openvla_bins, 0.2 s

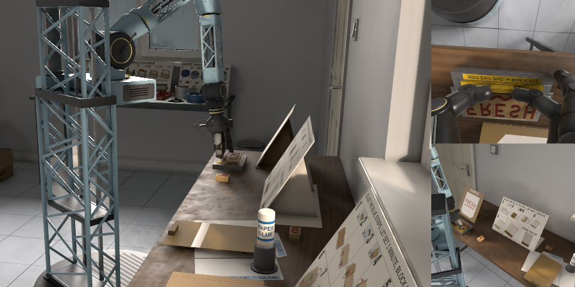R 25 51 2126, 11 98 18, 15 -20 97, 31, tips 0 -30 159, 30 96 175, 0 24 160, -30 95 176. Base. Camera 581, 2 -97 -23

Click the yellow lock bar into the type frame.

128 130 128 128 128 128 28 128 128 128 128 128 128 128 128 128 128 128 128 128 128 128
